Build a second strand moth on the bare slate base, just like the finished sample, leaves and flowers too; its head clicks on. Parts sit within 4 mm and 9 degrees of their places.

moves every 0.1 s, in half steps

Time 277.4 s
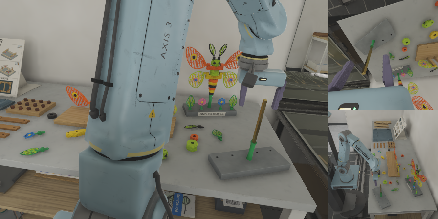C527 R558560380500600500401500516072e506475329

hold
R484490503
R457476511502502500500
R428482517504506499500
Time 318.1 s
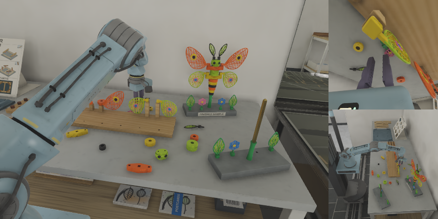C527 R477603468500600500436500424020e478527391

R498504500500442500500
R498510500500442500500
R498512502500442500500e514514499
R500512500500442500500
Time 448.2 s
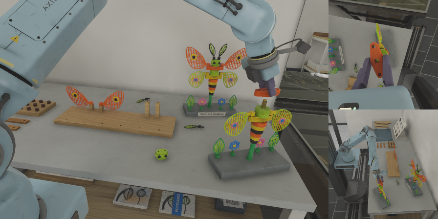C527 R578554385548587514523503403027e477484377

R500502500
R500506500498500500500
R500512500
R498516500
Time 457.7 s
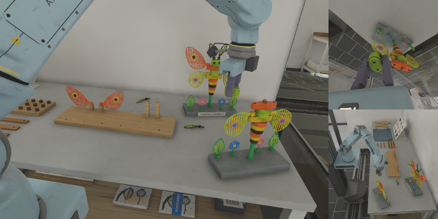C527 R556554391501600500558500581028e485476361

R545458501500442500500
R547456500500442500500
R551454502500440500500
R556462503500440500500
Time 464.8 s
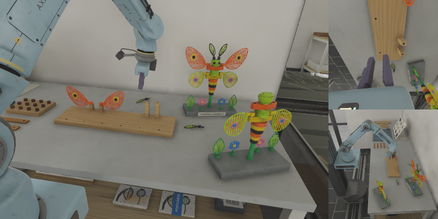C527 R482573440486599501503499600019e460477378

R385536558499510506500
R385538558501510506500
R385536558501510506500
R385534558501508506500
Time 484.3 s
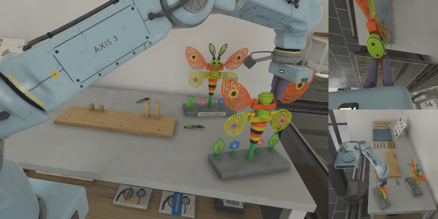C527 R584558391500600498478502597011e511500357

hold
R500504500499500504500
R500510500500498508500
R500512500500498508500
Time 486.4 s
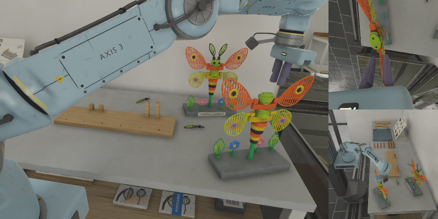C527 R580546394493600497479501598017e513505358

R420466545496518521500
R399488556496528531500
R387500566498536539500
R381498568499540543500
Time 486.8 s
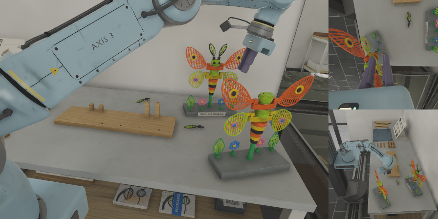C527 R558543407468595500501501600017e506500363

R383502567502542547500
R388500568507544545500
R393500573511546543500
R402498578512546538500
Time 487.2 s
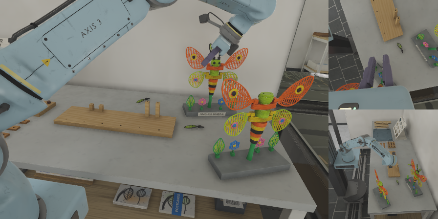C527 R534543422443580519533501594017e498493367

R411500584515546534500e457464509
R419498592516548529500
R430498598515550523500
R438500607514550518500
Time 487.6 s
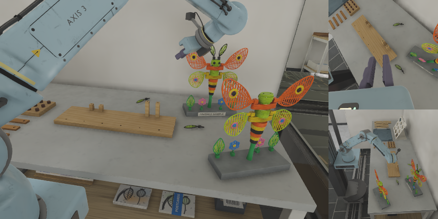C527 R517543443440564549564501577017e488486370

R440502615513554512500
R441502618509556506500
R441502618504556501500
R444502616500554498500
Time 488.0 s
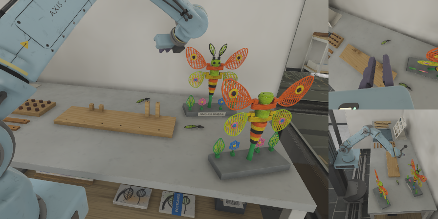C527 R505543468462559572589501545017e472483379

R444504616495552497500
R447506609491548496500
R451504600489542496500
R457504587489538496500
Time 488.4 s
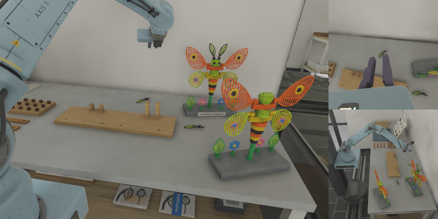C527 R493544490488565575599502514017e453487390

R459510580491532496500
R461518576491528498500
R462538571489528498500
R466562564489528498500
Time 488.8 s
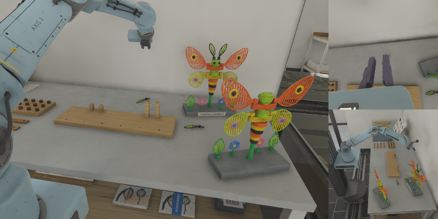C527 R485550506505571570600501492017e442501400

R475594546494520499500
R487620525496512501500
R497630507
R498632502
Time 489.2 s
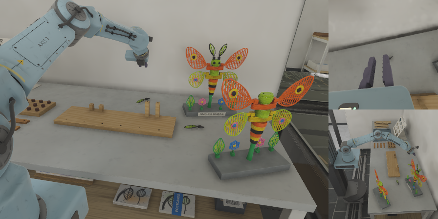C527 R482576511510573568599501484017e439517408

R500630498e506562517
R502624498
R500610498
R502590500
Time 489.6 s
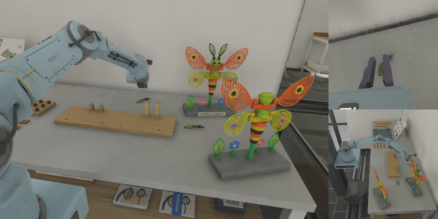C527 R483602511510573568599501484017e441531411

R500550500
R500516500
hold
hold
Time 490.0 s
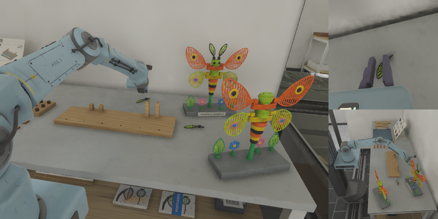C527 R483606511510573568599501484017e442535411

R500514500500502500500
R502524500
R500528502
R500522500
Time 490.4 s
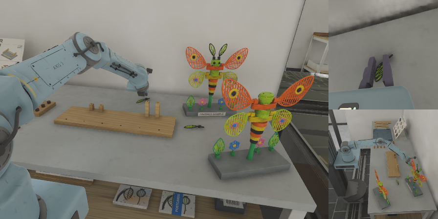C527 R483610511511573568599501483017e443538412

R500520500
R502518498
R500510490
R496504478
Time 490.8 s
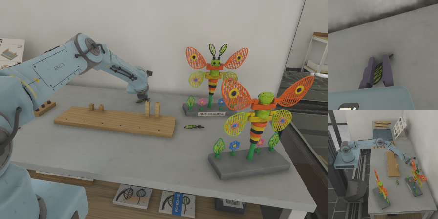C527 R483613510511573568599501483017e444539412

R495506475
R496506472
R496506472
R496506470
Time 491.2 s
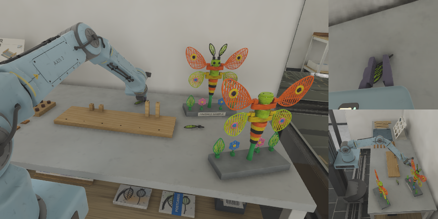C527 R482613504511572568599501484017e444531411

R496506470
R496504472
R497498484
R498490492
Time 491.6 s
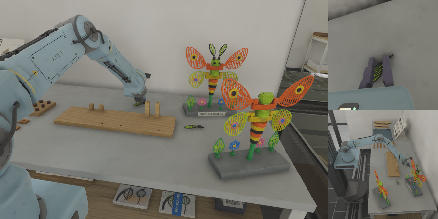C527 R481613500511573568599501483017e444526410

R500470498
R500456500
R500472500
R500492500
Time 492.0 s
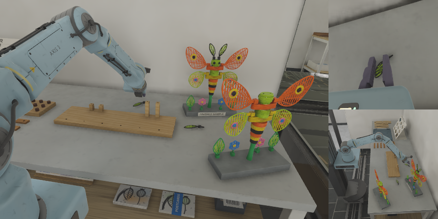C527 R481606500511573568599501484017e443521408

hold
hold
R500498500498500500500
R500496502494500499500
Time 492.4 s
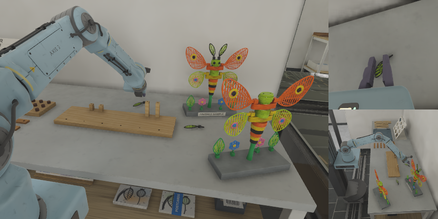C527 R481606500511574567599501483017e443521408

R498496502490500502500
R498502502486500503500
R500504502480500502500
R500504502474500503500
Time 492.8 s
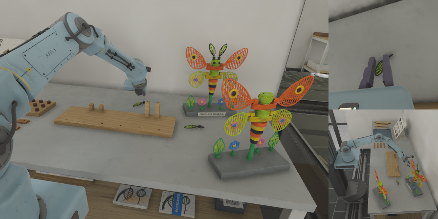C527 R481606500509582557599501484017e439525410

R498502502477500505500
R500502500482500504500
hold
R500502500498500498500
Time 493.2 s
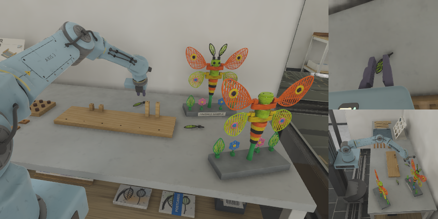C527 R481606500507587548599501483017e439531411

hold
hold
R502512500
R502522500500500502500
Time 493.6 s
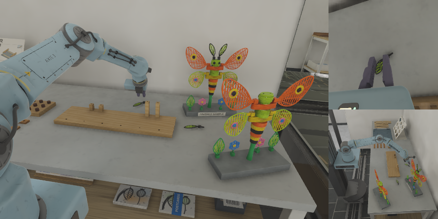C527 R481608500508588548599500483017e439532411

R502526502
R500522502
R498522500
R498520498
